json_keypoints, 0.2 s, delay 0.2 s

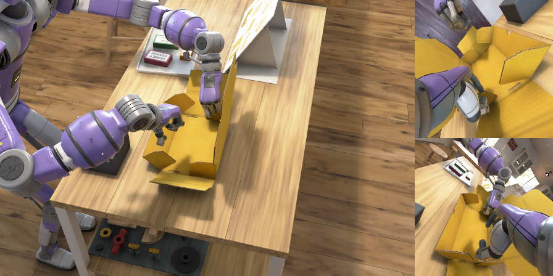R 549 -99 125, 18 7 -98, 22 97 11, 20, tips 17 24 106, 16 74 107, 6 44 74, -10 40 66. L 624 104 35, 23 2 -97, -9 100 0, 0, tips 17 -37 106, 20 -50 107, 7 -46 60, -10 -43 56. Base. Camera 863 -976 1088, -16 67 -72, 97 24 1
{"right": {"points": [527.1, -107.3, 243.0, 544.5, -118.4, 123.1, 553.4, -79.6, 127.5], "thumb": [16.7, 23.8, 106.4], "index": [16.4, 74.1, 107.4], "middle": [6.3, 43.5, 74.0], "ring": [-10.0, 40.4, 65.8]}, "left": {"points": [596.4, 101.3, 152.1, 622.7, 113.7, 35.3, 624.4, 93.8, 35.3], "thumb": [16.9, -36.5, 105.8], "index": [19.5, -50.4, 107.5], "middle": [6.9, -45.9, 59.9], "ring": [-10.3, -42.8, 56.0]}, "base": [0.0, 0.0, 0.000]}

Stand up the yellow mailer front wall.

{"right": {"points": [513.9, -131.8, 246.4, 535.8, -136.9, 127.1, 541.6, -101.3, 132.2], "thumb": [17.1, 24.7, 106.8], "index": [17.3, 67.1, 107.6], "middle": [6.3, 43.5, 74.1], "ring": [-10.0, 40.4, 66.5]}, "left": {"points": [599.3, 102.9, 142.2, 623.3, 115.2, 24.9, 625.0, 95.2, 24.9], "thumb": [19.8, -55.8, 93.8], "index": [23.1, -33.7, 93.5], "middle": [6.6, -45.2, 62.3], "ring": [-10.2, -42.9, 56.0]}, "base": [0.1, 0.1, 0.000]}
